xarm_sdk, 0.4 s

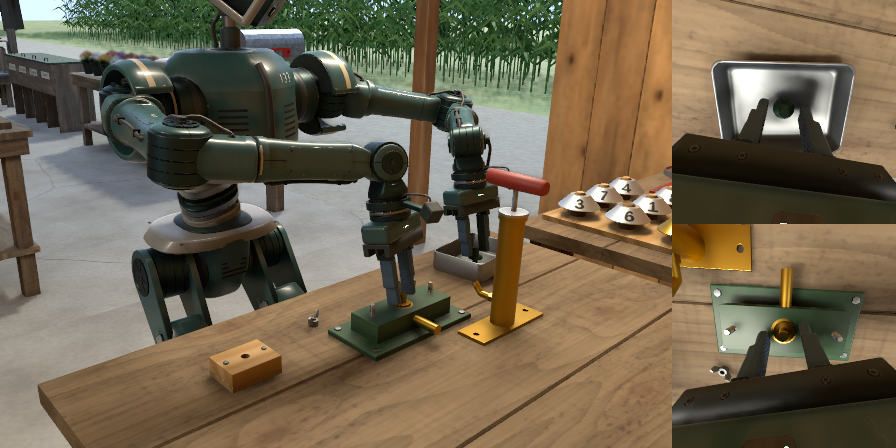R 515 -10 911, 20 4 -98, 26 -96 1, 38. L 434 291 889, 21 -1 -98, -8 -100 0, 39. Base. Camera 1146 -706 1338, -71 63 -32, 66 75 1
right.set_servo_cartesian([515.1, -9.9, 910.5, 179.3, -11.8, 15.5])
right.set_gripper_position(296)
left.set_servo_cartesian([433.7, 290.7, 888.6, -179.9, -12.0, -4.4])
left.set_gripper_position(303)
base.move(0.0, 0.0, 0.0)

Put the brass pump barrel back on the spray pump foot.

right.set_servo_cartesian([507.7, -18.3, 933.6, 179.6, -13.0, 16.9])
right.set_gripper_position(710)
left.set_servo_cartesian([437.6, 287.3, 922.5, -180.2, -13.3, -5.7])
left.set_gripper_position(717)
base.move(0.1, 0.1, 0.0)
